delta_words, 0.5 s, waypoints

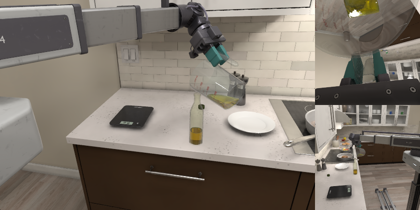R 189 171 706, 42 69 -58, 81 1 59, 22. Base. Camera 529, -2 41 91, 100 4 0

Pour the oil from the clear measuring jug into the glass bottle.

R left 4 up 6 away 5 tipnear 2 tipright 2 close 22 B500500500
